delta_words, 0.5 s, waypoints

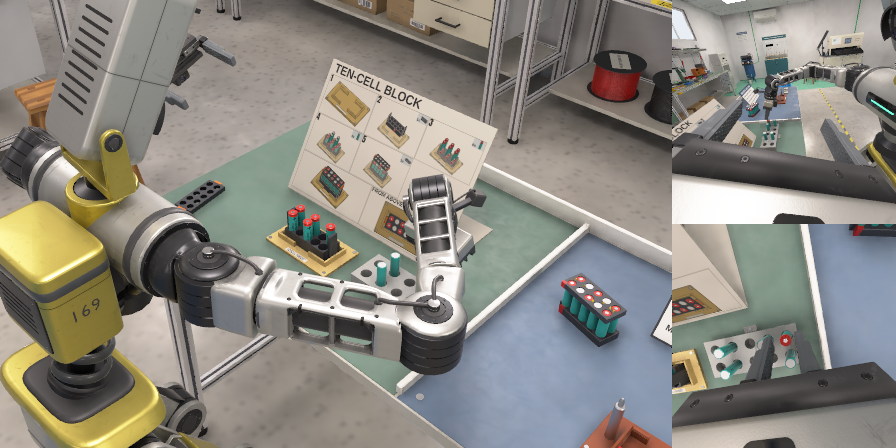R 192 895 1000, 22 95 23, 71 0 -70, 30. L -229 626 1198, 75 7 -66, -64 33 -70, 110. Base. Camera 996, 0 62 78, 100 0 0

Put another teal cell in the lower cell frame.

R down 24 cw 1 B500500500
